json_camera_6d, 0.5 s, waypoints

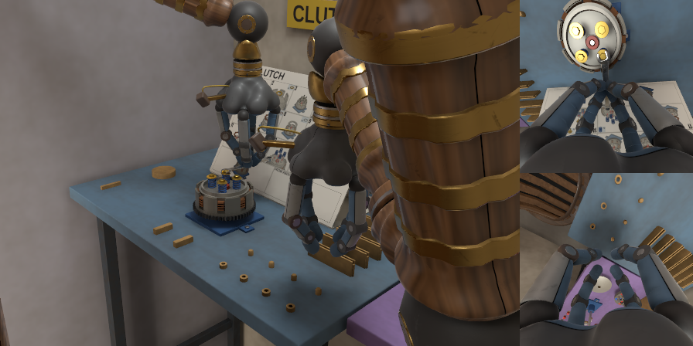R 101 99 775, -1 93 36, 86 -18 48, 29, tips 0 -25 179, 25 0 179, 0 24 178, -25 0 179. L -26 -34 1108, -1 93 37, -99 -6 11, 1, tips 0 9 181, 11 -2 180, 0 -12 181, -12 1 181. Base. Camera 1307, 1 -93 -36
{"right": {"position": [0.101, 0.099, 0.775], "rotation": [-0.515, -0.313, 0.798, 0.857, -0.177, 0.483], "gripper": 0.029, "thumb": [0.000, -0.025, 0.179], "index": [0.025, 0.000, 0.179], "middle": [0.000, 0.024, 0.178], "ring": [-0.025, 0.000, 0.179]}, "left": {"position": [-0.026, -0.034, 1.108], "rotation": [-0.126, 0.370, -0.920, -0.992, -0.056, 0.114], "gripper": 0.001, "thumb": [0.000, 0.009, 0.181], "index": [0.011, -0.002, 0.180], "middle": [0.000, -0.012, 0.181], "ring": [-0.012, 0.001, 0.181]}, "base": [0.000, 0.000, 0.000]}

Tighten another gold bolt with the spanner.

{"right": {"position": [0.101, 0.099, 0.775], "rotation": [-0.515, -0.313, 0.798, 0.857, -0.177, 0.483], "gripper": 0.029, "thumb": [0.000, -0.024, 0.178], "index": [0.024, 0.000, 0.179], "middle": [0.000, 0.024, 0.178], "ring": [-0.024, 0.000, 0.179]}, "left": {"position": [-0.014, -0.025, 1.088], "rotation": [-0.498, 0.319, -0.806, -0.867, -0.189, 0.460], "gripper": 0.000, "thumb": [0.000, -0.007, 0.171], "index": [-0.010, 0.000, 0.167], "middle": [0.000, 0.010, 0.167], "ring": [0.009, 0.000, 0.167]}, "base": [0.000, 0.000, -0.001]}
